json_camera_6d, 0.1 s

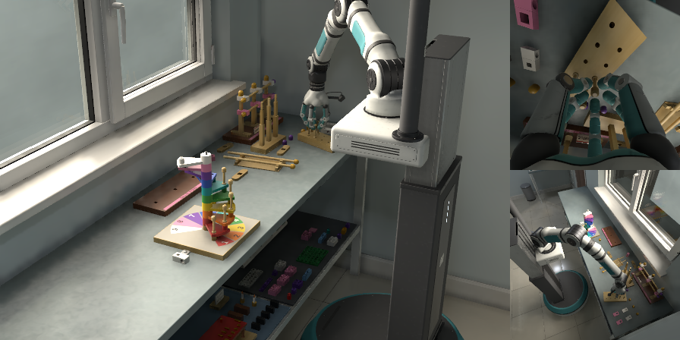R 243 -181 2955, 0 91 41, -89 18 -41, 27, tips 0 -20 146, 19 -6 146, 13 17 146, -13 18 146, -18 -6 146. Base. Camera 1865, 0 -91 -41
{"arm": {"position": [0.243, -0.181, 2.955], "rotation": [0.448, 0.367, -0.815, -0.894, 0.182, -0.409], "gripper": 0.027, "thumb": [0.000, -0.020, 0.146], "index": [0.019, -0.006, 0.146], "middle": [0.013, 0.017, 0.146], "ring": [-0.013, 0.018, 0.146], "little": [-0.018, -0.006, 0.146]}, "base": [0.000, 0.000, 0.000]}

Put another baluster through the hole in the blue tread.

{"arm": {"position": [0.242, -0.178, 2.957], "rotation": [0.448, 0.368, -0.815, -0.894, 0.183, -0.409], "gripper": 0.018, "thumb": [0.000, -0.015, 0.146], "index": [0.016, -0.005, 0.146], "middle": [0.010, 0.013, 0.146], "ring": [-0.010, 0.015, 0.146], "little": [-0.014, -0.005, 0.146]}, "base": [0.000, 0.000, 0.000]}
